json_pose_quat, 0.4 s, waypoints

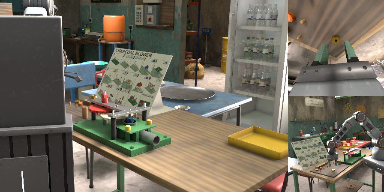R 519 -85 71, -1 0 -100, -98 18 1, 47. Base. Camera -1087 -108 474, 95 -22 -24, -22 -97 1
{"arm": {"position": [0.519, -0.085, 0.071], "rotation": [0.006, 0.638, -0.770, -0.003], "gripper": 0.047}, "base": [0.000, 0.000, 0.000]}

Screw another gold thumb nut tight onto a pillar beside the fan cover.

{"arm": {"position": [0.520, -0.085, 0.026], "rotation": [0.001, 0.620, -0.784, -0.002]}}
